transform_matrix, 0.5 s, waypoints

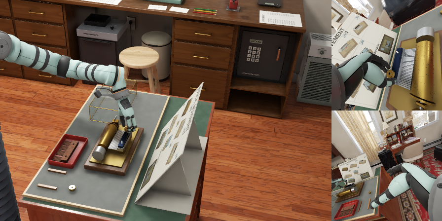R 411 -136 1079, -5 91 -41, 99 0 -10, 81, tips 13 -10 103, 18 89 104, 3 90 105. L 488 463 904, -1 1 -100, -96 28 1, 28, tips 13 -19 104, 18 -60 105, 3 -59 105. Base. Camera 1328 -485 1894, -46 67 -58, 80 59 4
right matrix: 0.090 0.995 -0.046 0.411 0.414 0.005 0.910 -0.136 0.906 -0.101 -0.412 1.079; gripper: 0.081; thumb: 0.013 -0.010 0.103; index: 0.018 0.089 0.104; middle: 0.003 0.090 0.105
left matrix: -0.282 -0.959 -0.006 0.488 -0.959 0.282 0.009 0.463 -0.007 0.009 -1.000 0.904; gripper: 0.028; thumb: 0.013 -0.019 0.104; index: 0.018 -0.060 0.105; middle: 0.003 -0.059 0.105
base: 0.000 0.000 0.000

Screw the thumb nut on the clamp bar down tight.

left matrix: 0.740 -0.672 0.007 0.490 -0.672 -0.740 0.000 0.464 0.005 -0.005 -1.000 0.904; gripper: 0.027
